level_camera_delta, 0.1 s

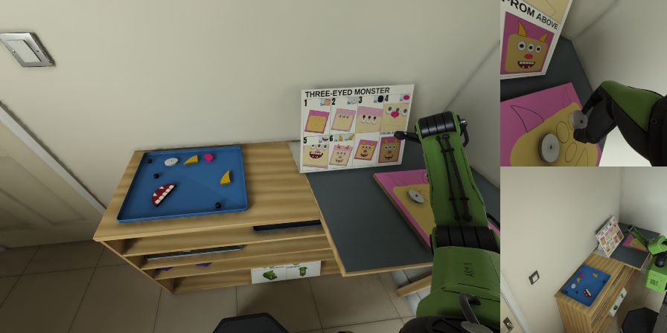R 591 452 403, 23 92 -31, 86 -4 51, 21, tips 14 21 125, 15 70 126, 7 44 67, -10 42 59. Base. Head -7 46. Camera 550, 0 72 70, 100 0 0

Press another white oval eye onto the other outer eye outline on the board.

R542512491502514505485t500507499i501494499m500500500r500500500 B500500500
